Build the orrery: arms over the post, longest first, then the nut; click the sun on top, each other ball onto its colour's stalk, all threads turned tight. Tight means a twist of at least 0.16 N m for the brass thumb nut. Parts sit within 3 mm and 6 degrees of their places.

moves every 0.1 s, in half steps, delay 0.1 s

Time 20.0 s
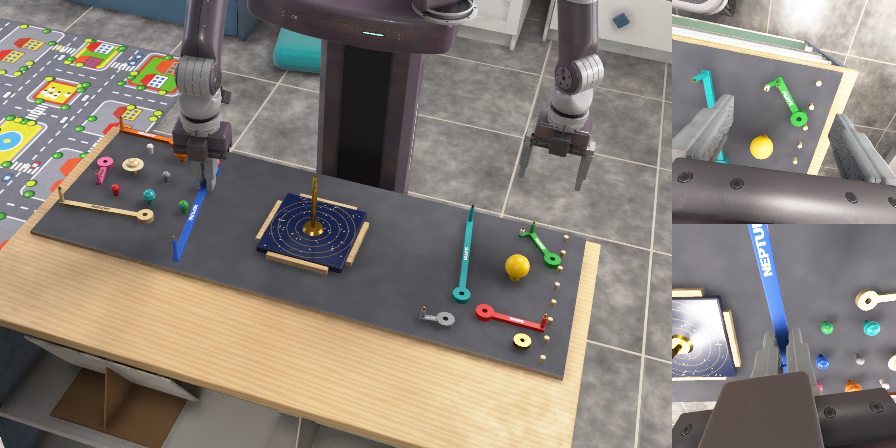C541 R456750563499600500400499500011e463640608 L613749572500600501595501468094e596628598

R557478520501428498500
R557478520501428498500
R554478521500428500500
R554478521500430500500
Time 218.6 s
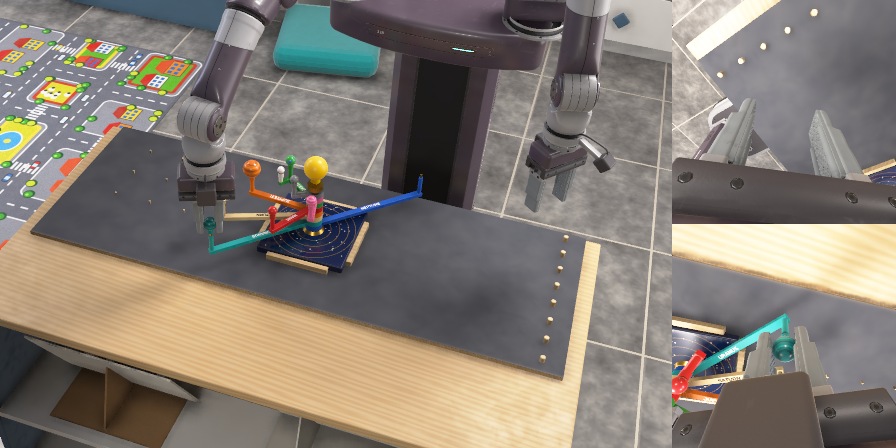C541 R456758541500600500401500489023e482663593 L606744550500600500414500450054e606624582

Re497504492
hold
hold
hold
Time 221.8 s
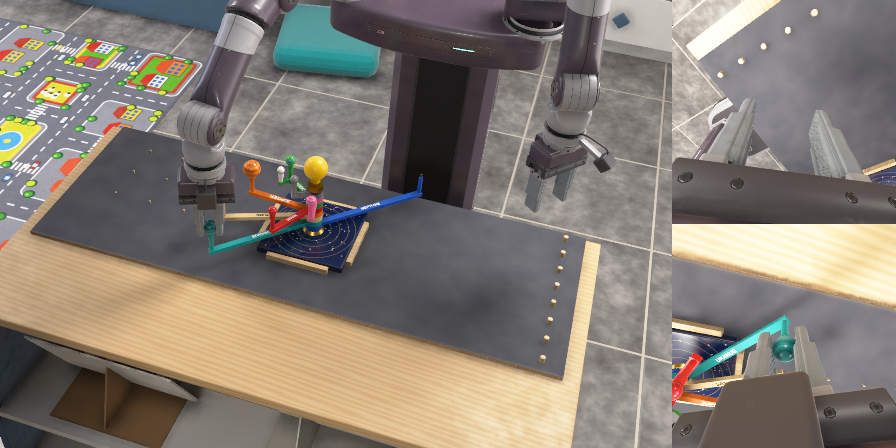C541 R456760541500600500401500490023e482665593 L606744550500600500414500450054e606624581

hold
R499514502
hold
hold
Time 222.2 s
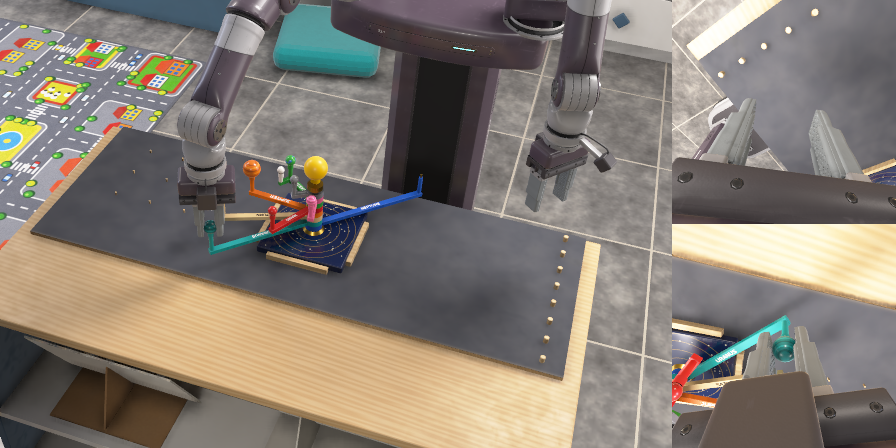C541 R456760541500600500401500489023e482665593 L606744550500600500414500450054e606624581

hold
R499508502
R499502502500500500512
hold
hold
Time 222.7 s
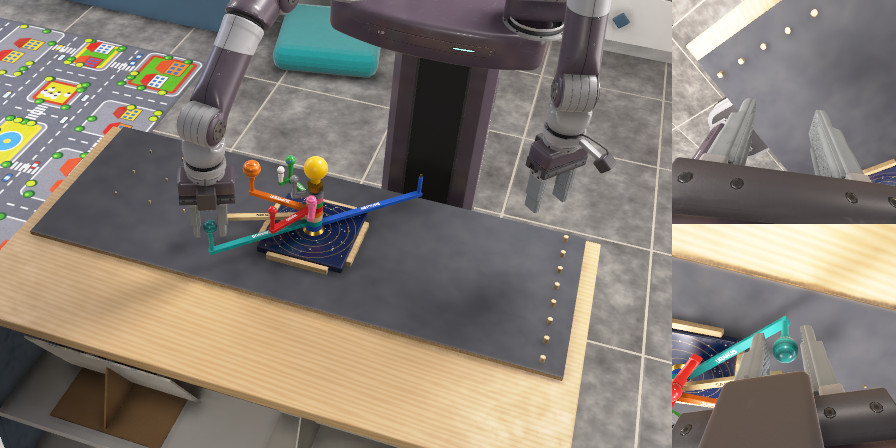C541 R456761541500600500401500489035e482665593 L606744549500600500414500450054e606624581

hold
R503490504
R502468505
R498444513
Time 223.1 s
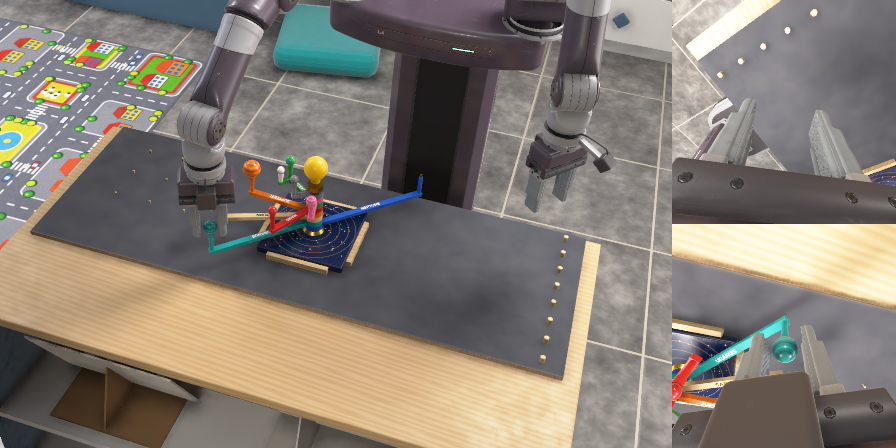C541 R456758541500600500401500489035e482662593 L606744550500600500414500449054e606624582

R490434544
R484440576500500500503
R479458596
R476476606
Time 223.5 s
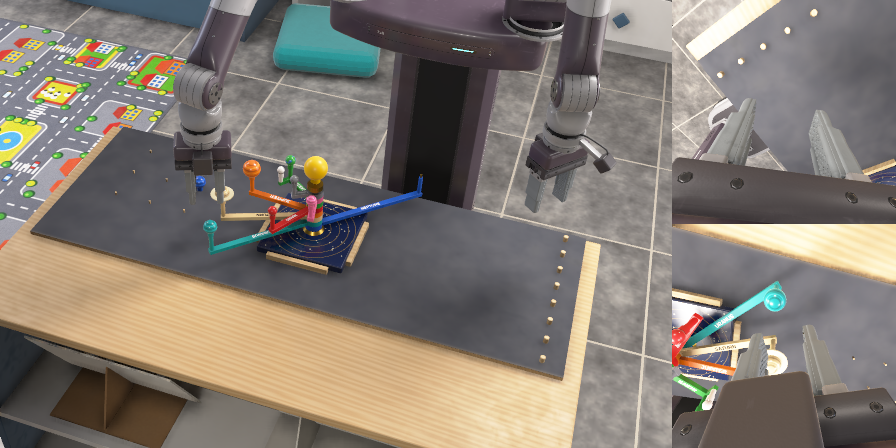C541 R453746555500600499401500489038e480644601 L606744550500600500414500450054e606624582

R477492609
R478502607
R477520604
R479540601502500501503
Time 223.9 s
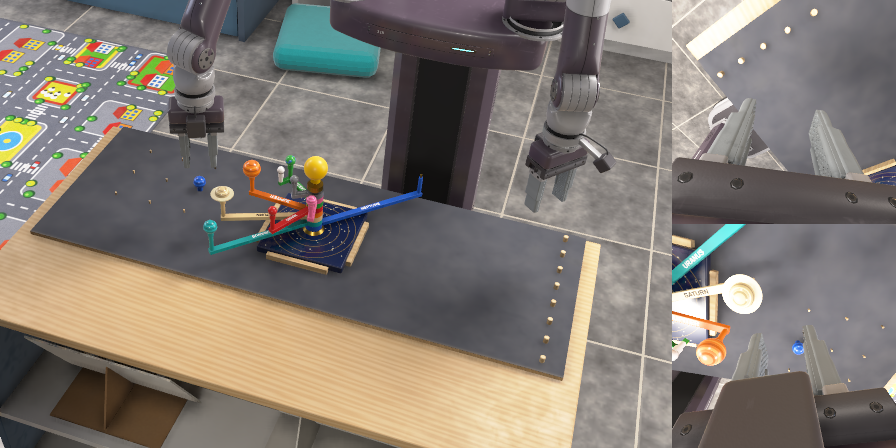C541 R448747577500600499401500489038e475635611 L606744550500600500414500450054e606624581

R482564580
R489580557
R493576532
R499560515
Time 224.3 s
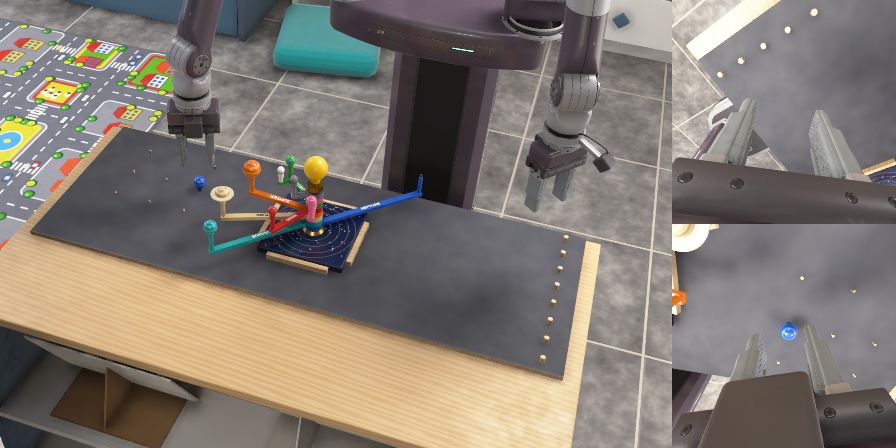C541 R445763590500600500401500489041e468644613 L606744550500600500414500449054e606624581

R501532507
R501510503
hold
hold
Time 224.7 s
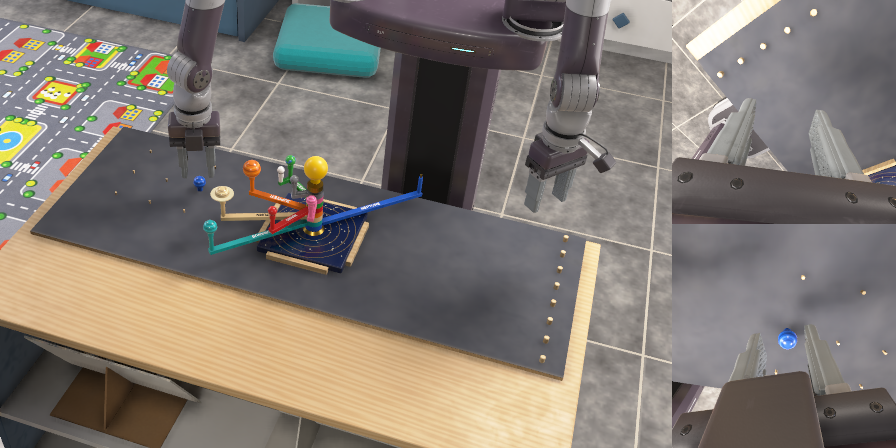C541 R445767590500600500401500489041e467647613 L606744550500600500414500450054e606624582

hold
R499514515
R498530528
R498538528
R499542521
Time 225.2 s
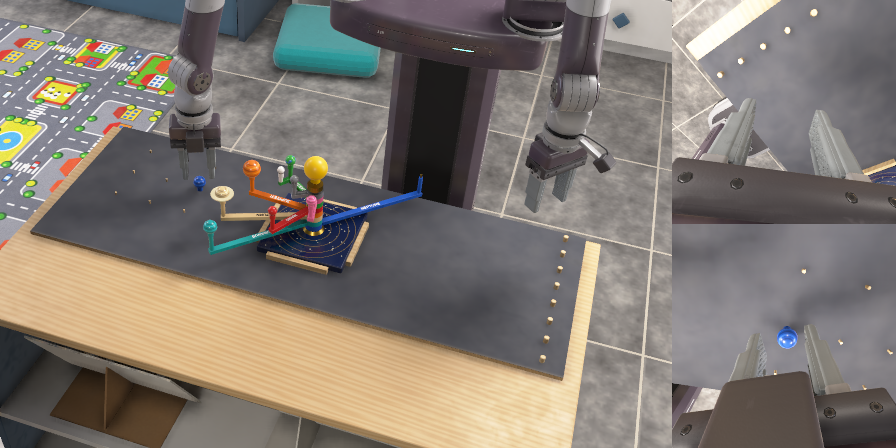C541 R444771594500600500401500489041e464651614 L606744550500600500414500450054e606624581

R501538512
R501528503
R502514501
hold
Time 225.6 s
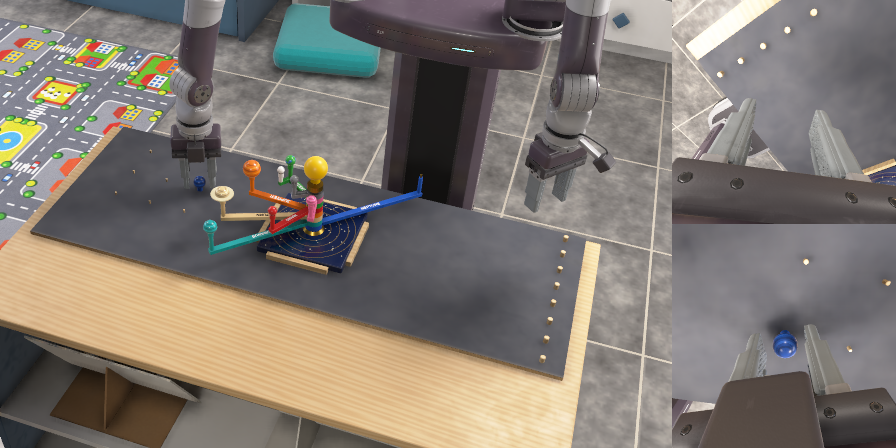C541 R444779596500600500401500489041e463657613 L606744550500600500414500450054e606624581

R501498503
R501498503500500500460
hold
R500498500
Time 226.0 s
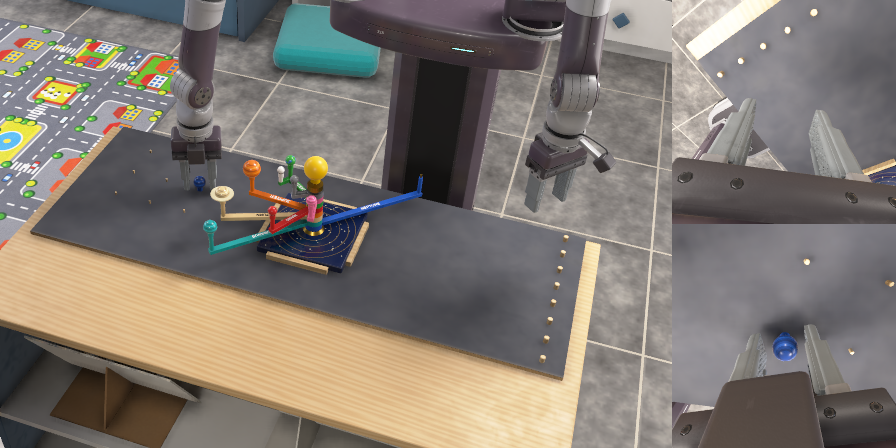C541 R444779596500600500401500489027e463657613 L606744550500600500414500450054e606624581

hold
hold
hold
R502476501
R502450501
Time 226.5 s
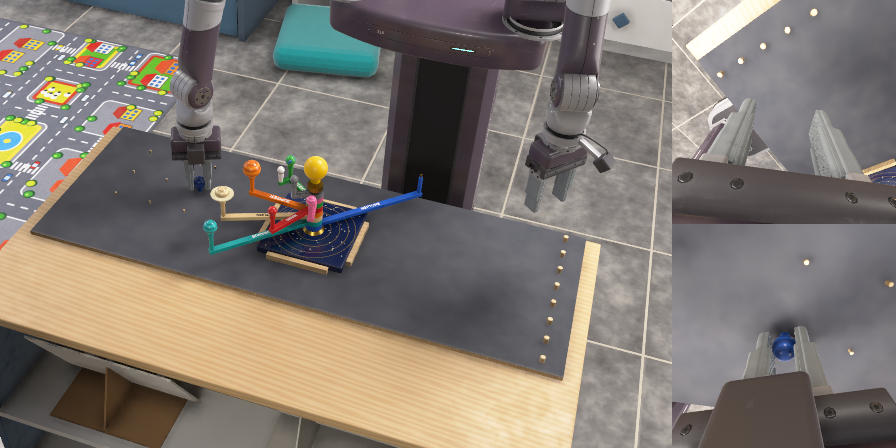C541 R444779596500600500401500489023e463655613 L606744550500600500414500450054e606624581

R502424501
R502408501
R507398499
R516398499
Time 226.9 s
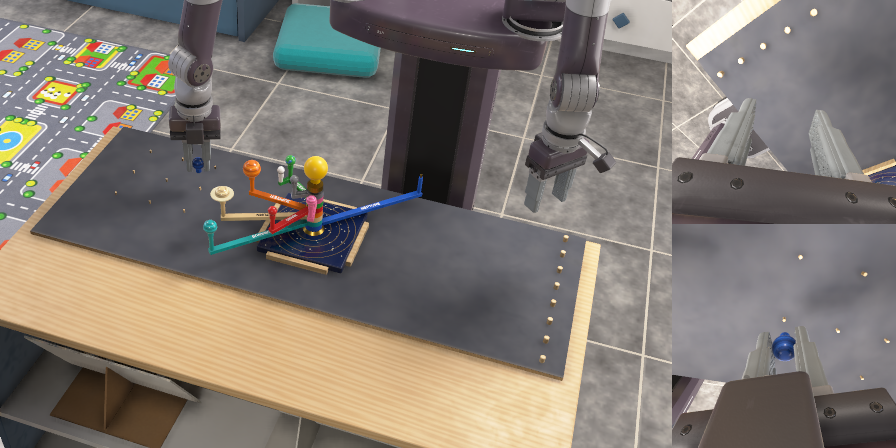C541 R444762596499600499401499489024e468639617 L606744550500600500414500449054e606624581

R534402498
R553412496
R573432495
R590454492
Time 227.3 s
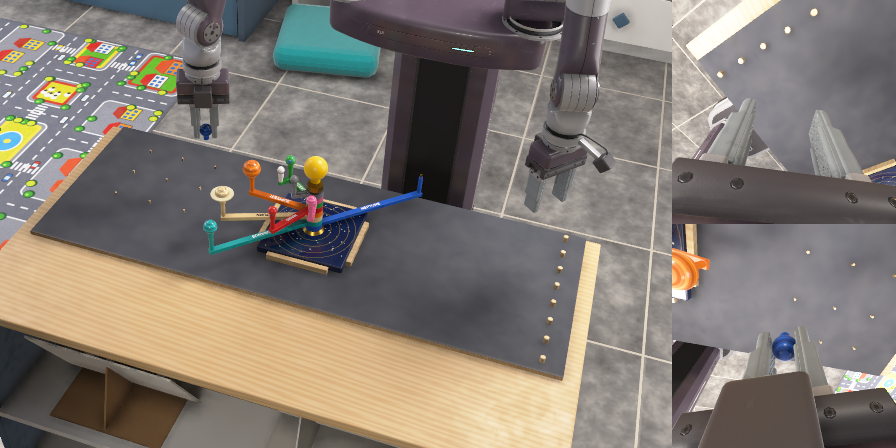C541 R453742595499600499401499489023e479623621 L606744550500600500414500449054e606624581

R599480492
R605498493
R604512492
R604520492
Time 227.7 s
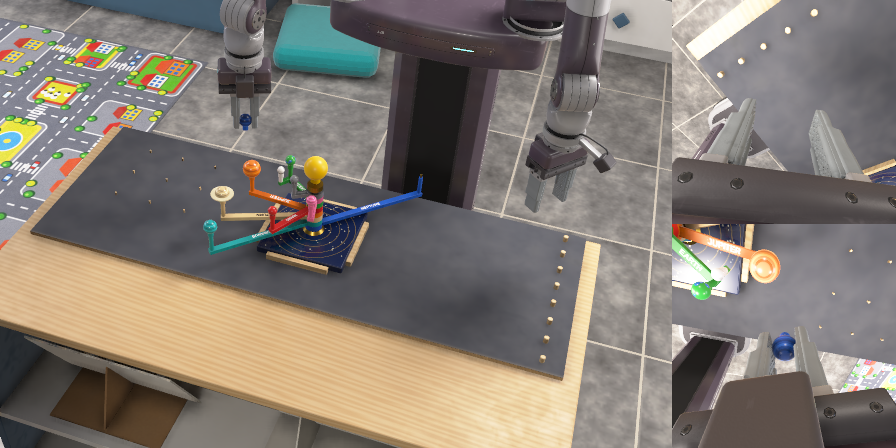C541 R474739593499600500401499489023e492619618 L606744550500600500414500450054e606624581

R604520492
R605522493
R604522492
R603522494
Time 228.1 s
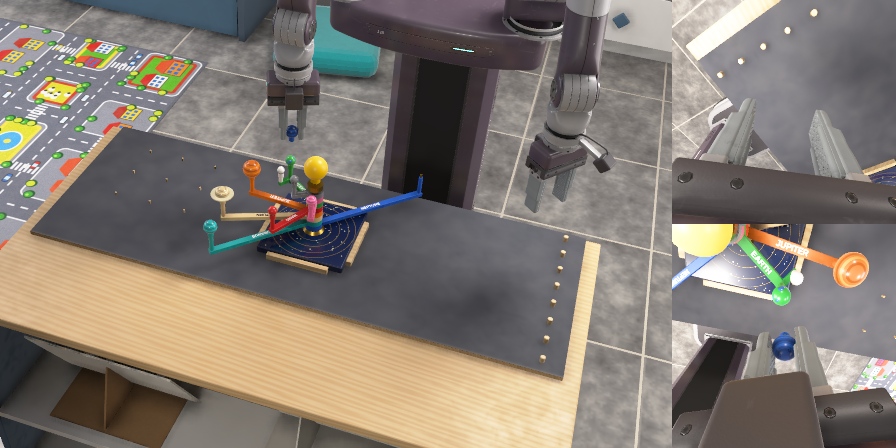C541 R496744590499600500401499489023e505621612 L606744550500600500414500450054e606624581

R601522493501500498500
R604524492
R604522492
R604522492
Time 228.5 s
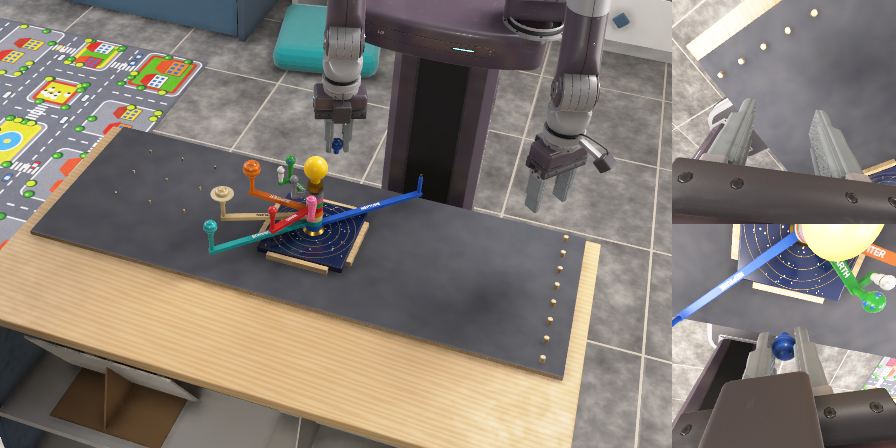C541 R518749588499600501401499489023e521625607 L606744550500600500414500450054e606624581

R604522492
R604524490
R602524491
R596522493
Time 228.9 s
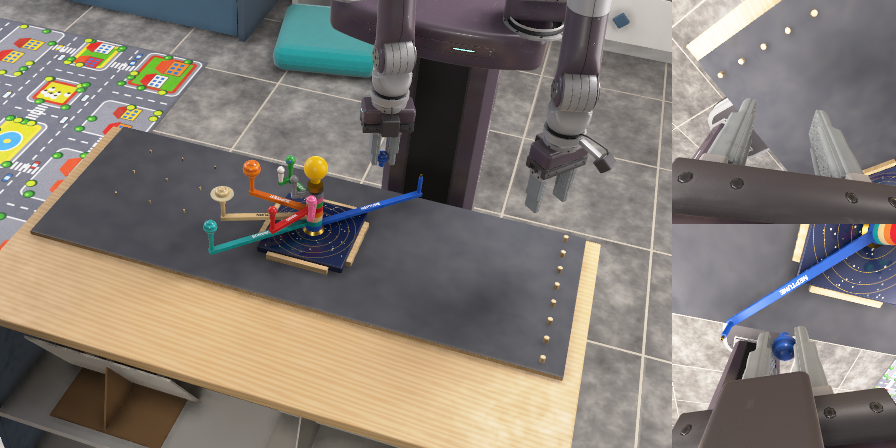C541 R540754586499600500401499490023e537631606 L606744550500600500414500450054e606624581

R580516494
R560512495
R531506499
R511502501
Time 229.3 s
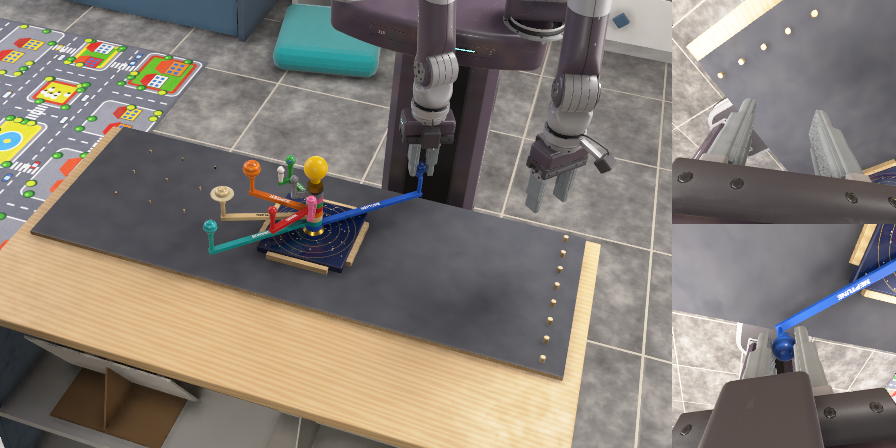C541 R556757585499600500401500489023e546634606 L606744550500600500414500450054e606624581

R501500503
hold
hold
hold
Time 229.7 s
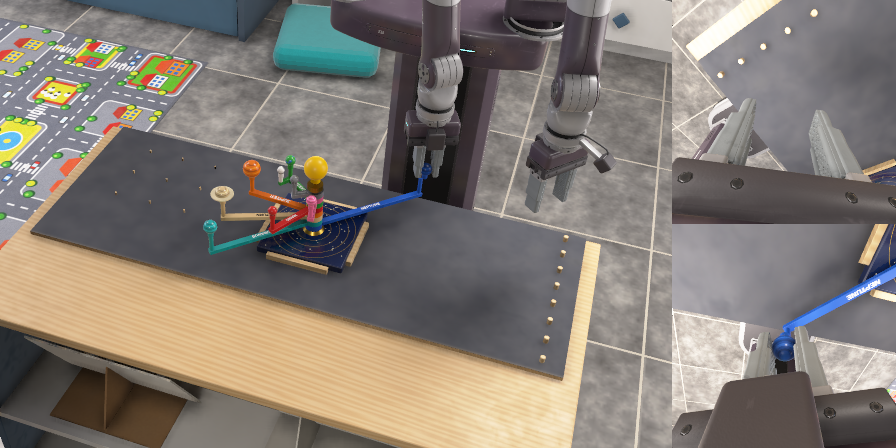C541 R556757585500600500401500490023e546635606 L606744550500600500414500449054e606624581

hold
hold
hold
R496500503
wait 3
R497500521
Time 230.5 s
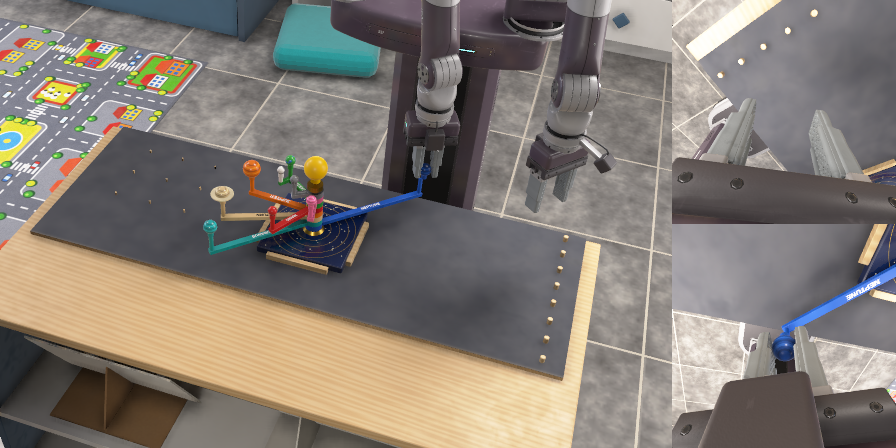C541 R556757585500600500401500490023e546635606 L606744550500600500414500450054e606624581

R496504536
R498508532
R498512523
R497516512
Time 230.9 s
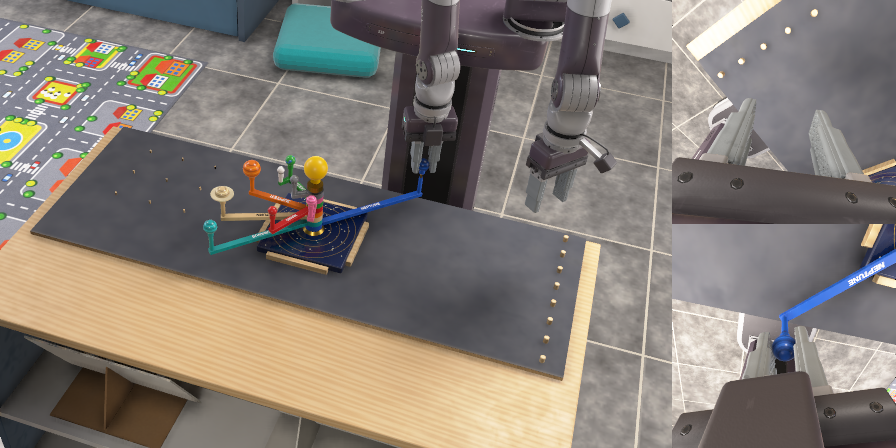C541 R556759591500600500401500489023e547635607 L606744550500600500414500450054e606624581

R498516504
R499510502
hold
hold
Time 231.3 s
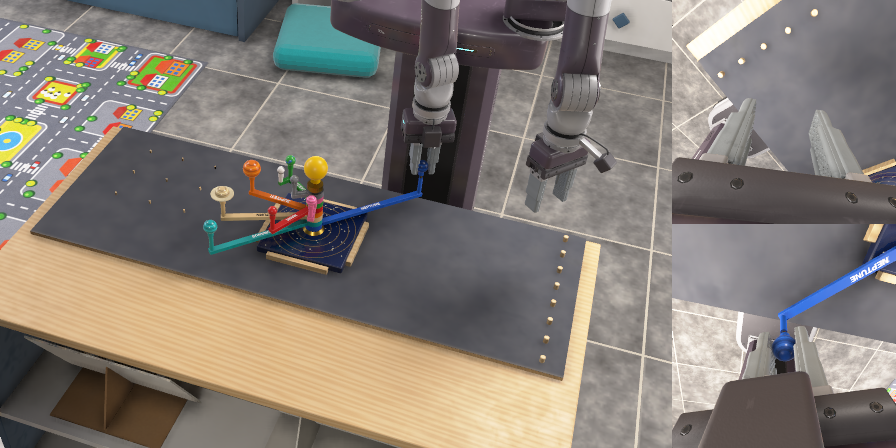C541 R556761591500600500401500490023e547636607 L606744550500600500414500450054e606624581

hold
hold
hold
R500504500
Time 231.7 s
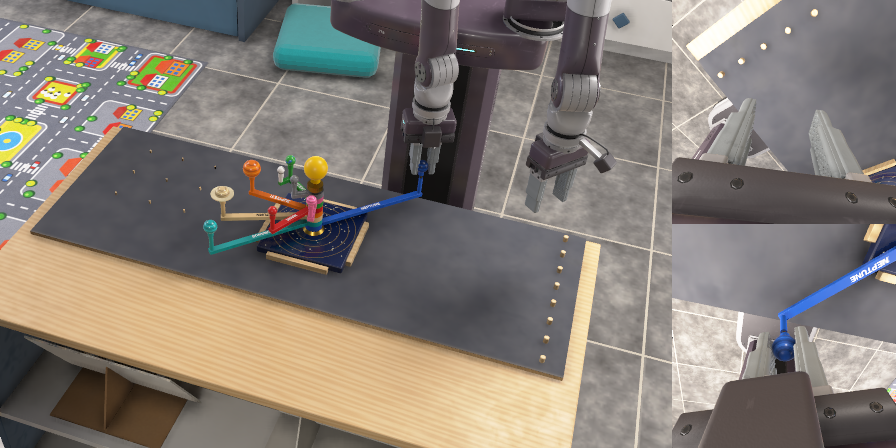C541 R556761591500600500401500489023e547636607 L606744550500600500414500450054e606624581

R501498498
R501496498
R502498501
hold
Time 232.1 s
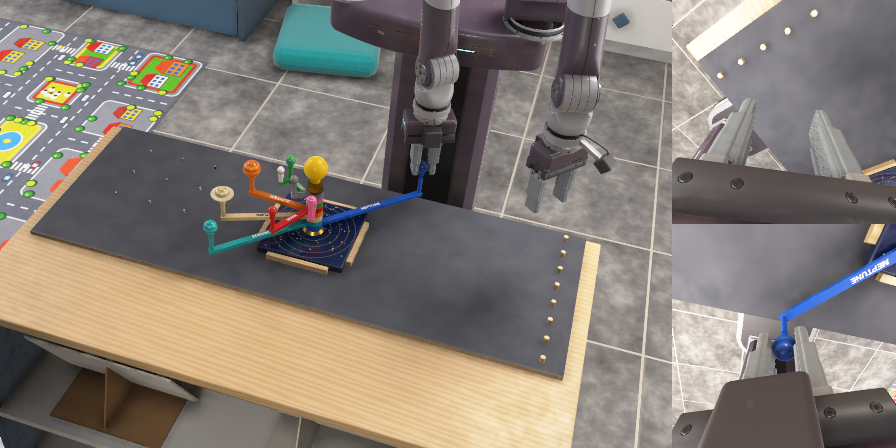C541 R556760591500600501401500490023e547636607 L606744549500600500414500449054e606624581

R499500506
hold
R497500505
R496500505
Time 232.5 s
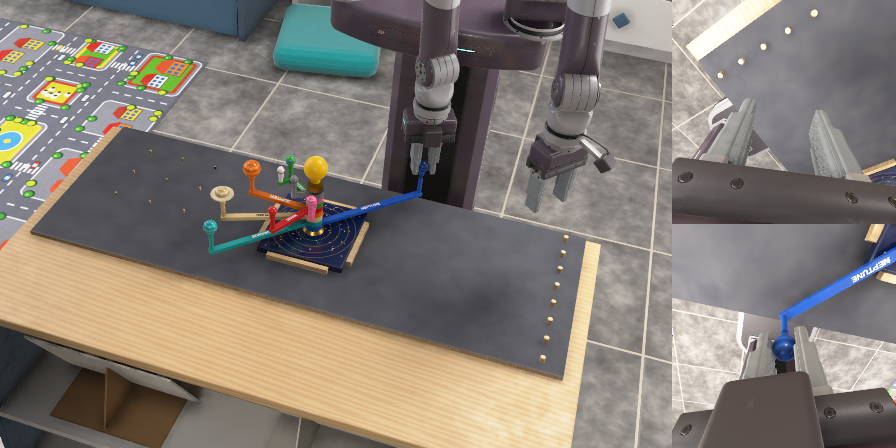C541 R556761591500600500401500489023e547636607 L606744550500600500414500450054e606624581

R494500504
R495502502
R496500500
R496500498
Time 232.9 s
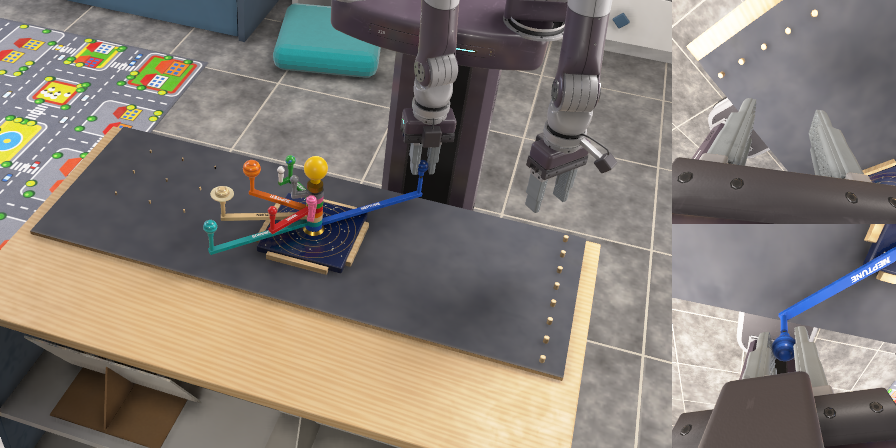C541 R556761591500600500401500489023e547636607 L606744550500600500414500449054e606624581

R499502497
R500502500
hold
R498502504
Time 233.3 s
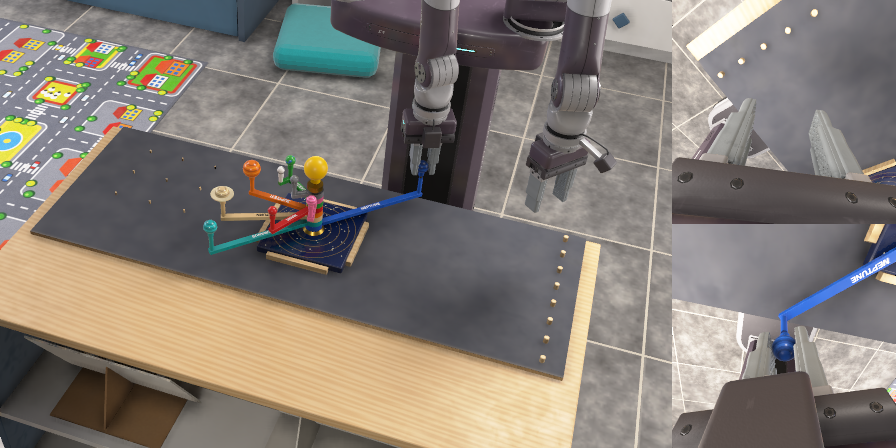C541 R556761591500600501401500490023e547636607 L606744550500600500414500450054e606624581

R498504504
hold
hold
hold
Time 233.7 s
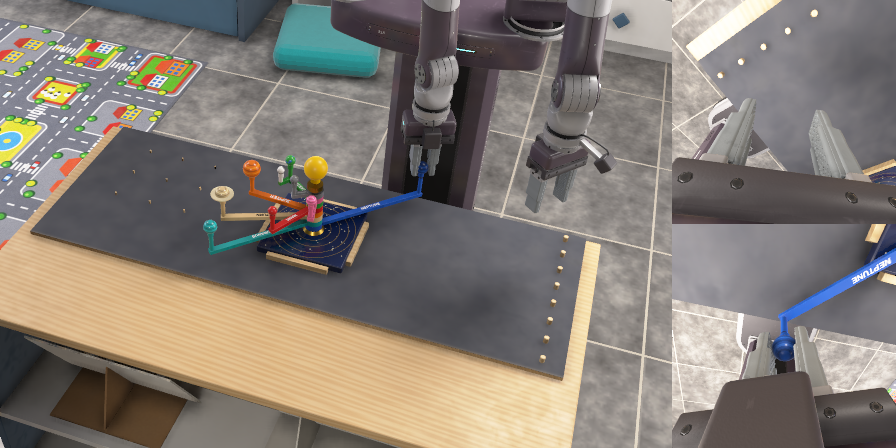C541 R556761591500600500401500490023e547637607 L606744549500600500414500450054e606624581

R499506502
R499512502
R499514502
R499514502
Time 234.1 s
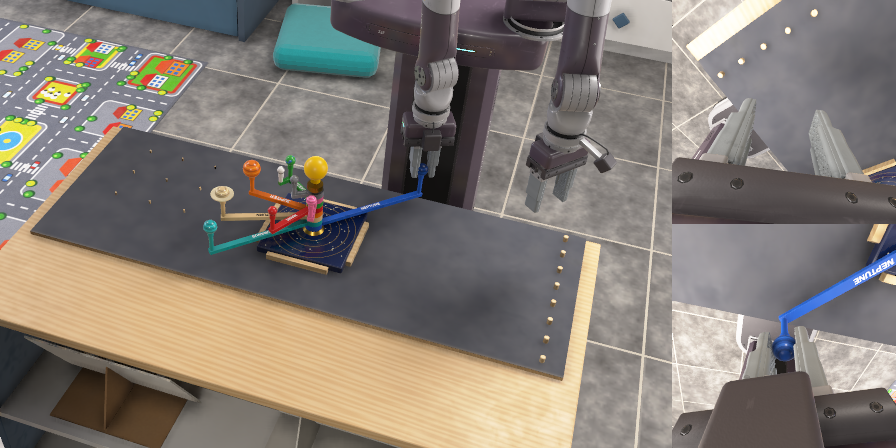C541 R556762591500600500401500489023e548638606 L606744550500600500414500450054e606624581

hold
R496514503
hold
hold
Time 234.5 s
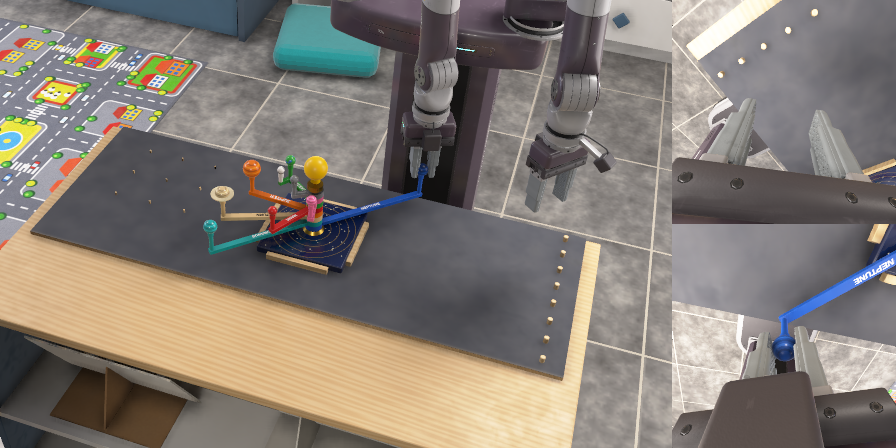C541 R556763591500600500401500490023e547638606 L606744550500600500414500450054e606624581

hold
R496506503
R498498504500500500512
hold
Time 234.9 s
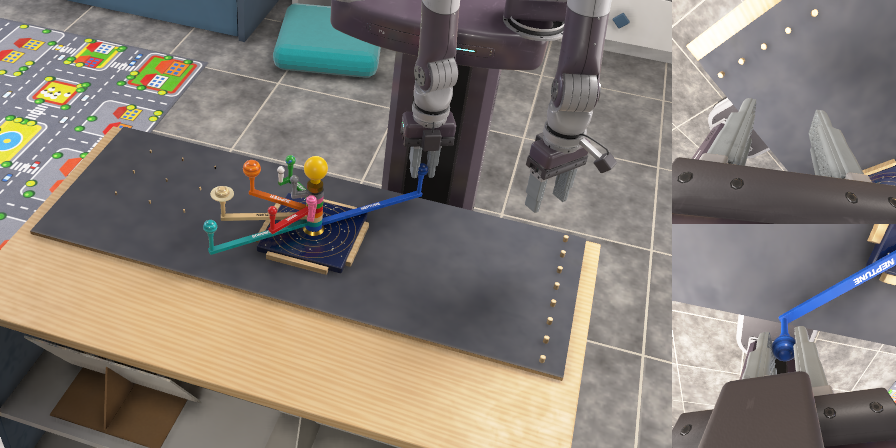C541 R556762591500600500401500490027e547638606 L606744550500600500414500449054e606624581

R499498502
R499496502
R496492503
R489474504
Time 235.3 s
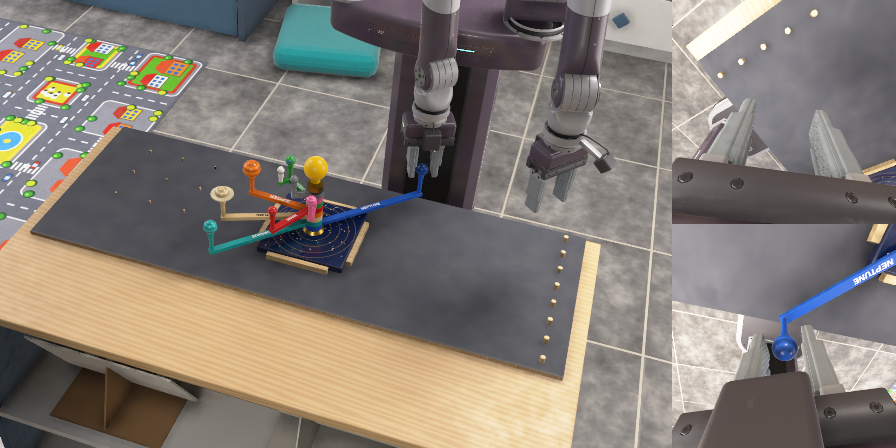C541 R556762591500600500401500490035e547637606 L606744550500600500414500450054e606624581

R479454503
R448450506
R417458511
R400468514
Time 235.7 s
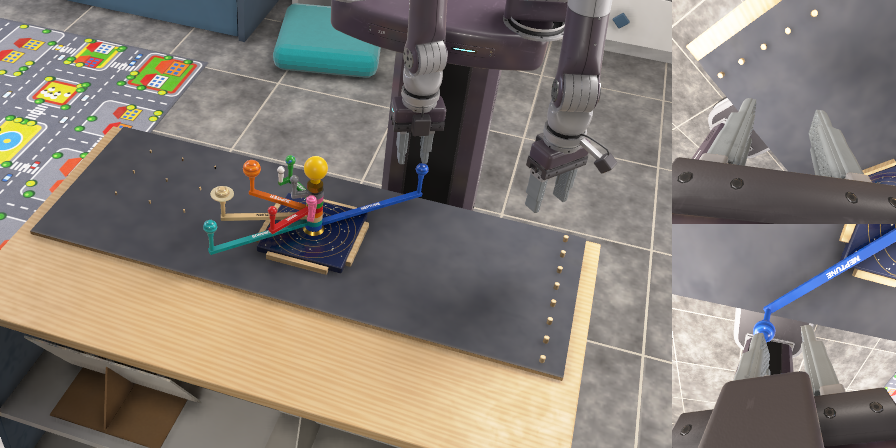C541 R545752592501600500401501490035e538628609 L606744550500600500414500450054e606624581

R396476514
R396482514
R393486515
R394486514
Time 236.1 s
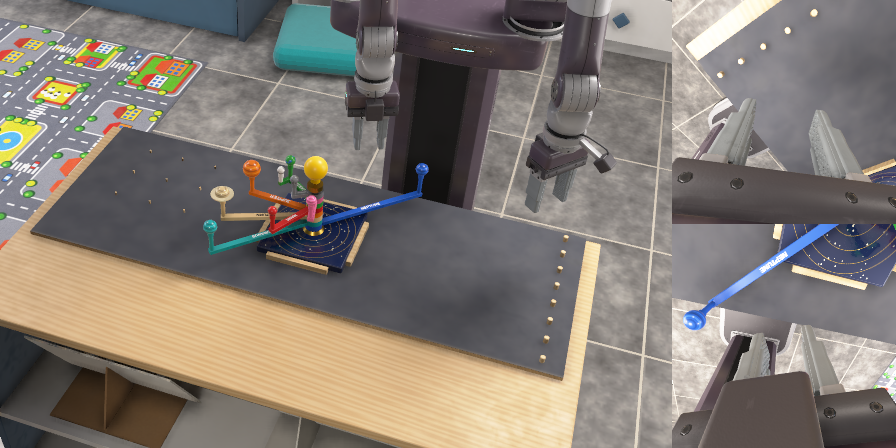C541 R523748595501600500401501489035e521623610 L606744550500600500414500449054e606624581

R392486513
R391486515
R393486515
R394486514
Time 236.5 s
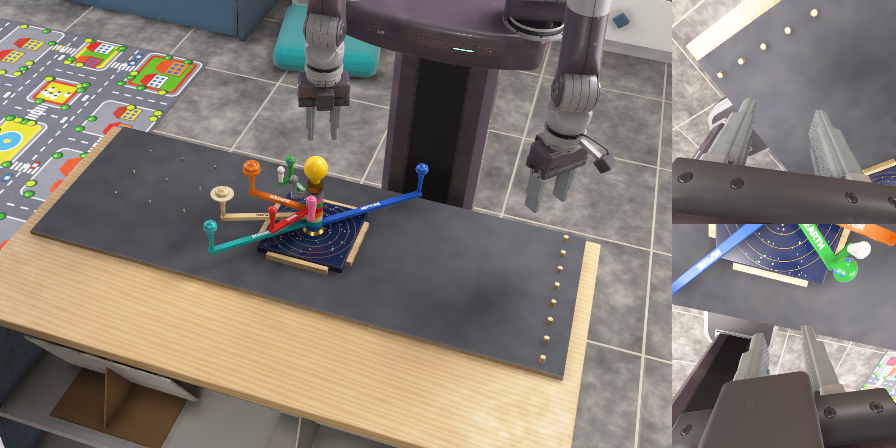C541 R500745597501600500401501490035e504621614 L606744550500600500414500450054e606624581

R392486513
R392486513
R394488514
R394488514
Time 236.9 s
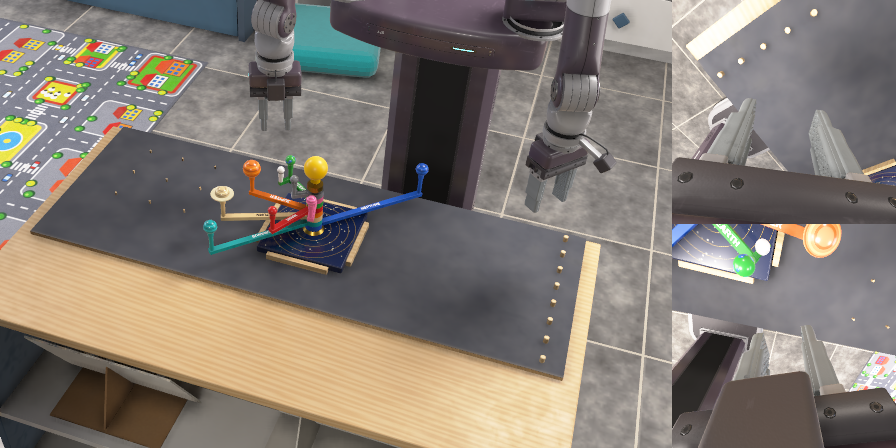C541 R477742600501600500401501489035e489620620 L606744550500600500414500450054e606624581

R394488514
R392490513499500502500
R396496513
R415504511
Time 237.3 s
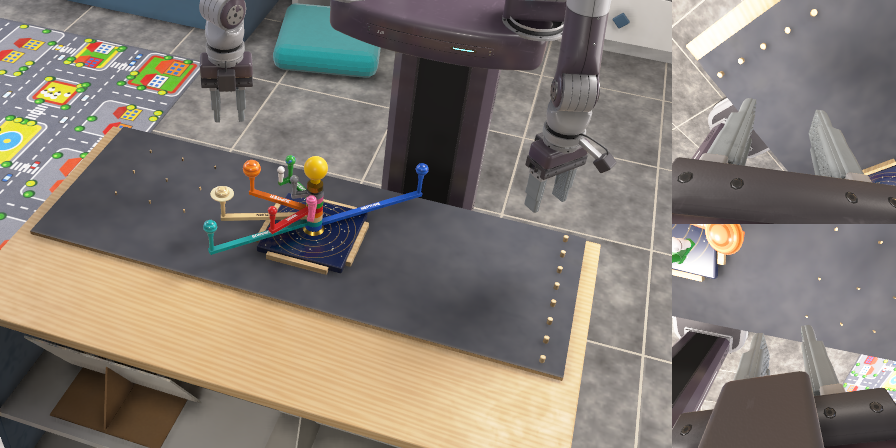C541 R454741602501600500401501489035e477622625 L606744550500600500414500450054e606624581

R441510507
R469508505
hold
hold
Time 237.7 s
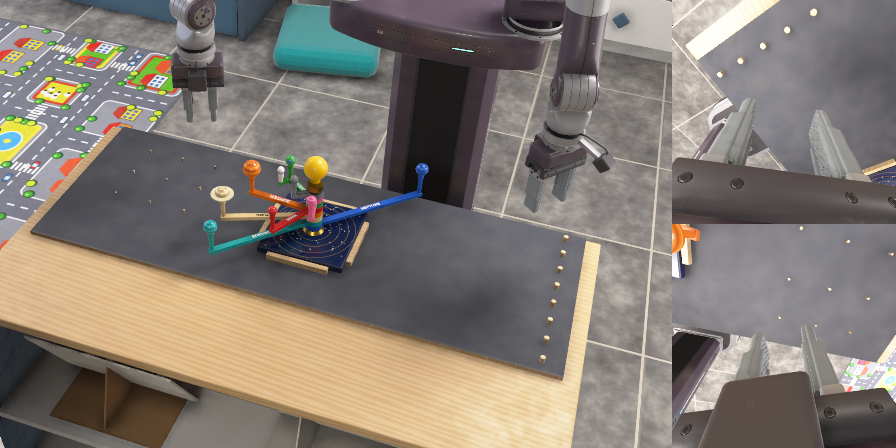C541 R446742603500600500401500489035e473625626 L606744550500600500414500449054e606624581

hold
hold
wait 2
R502500501
R504500502
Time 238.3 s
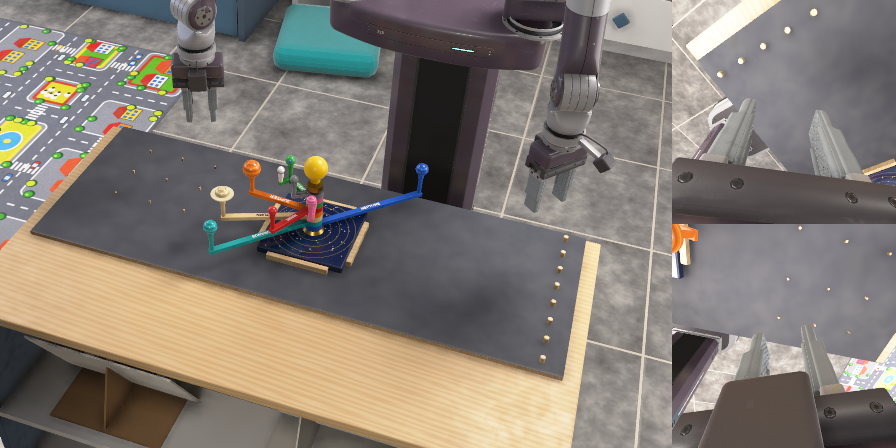C541 R446742603500600500401500489035e473625626 L606744550500600500414500450054e606624581

R504498502
hold
hold
hold
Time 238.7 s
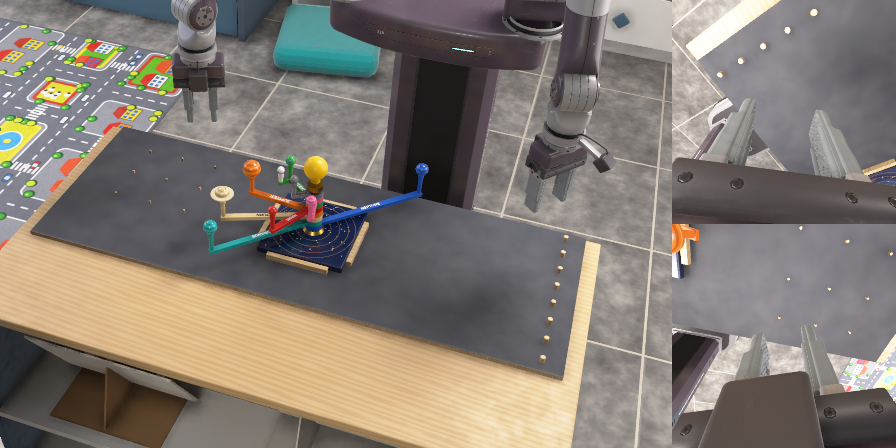C541 R447742603500600500401500489035e473625626 L606744550500600500414500450054e606624581

hold
hold
hold
hold
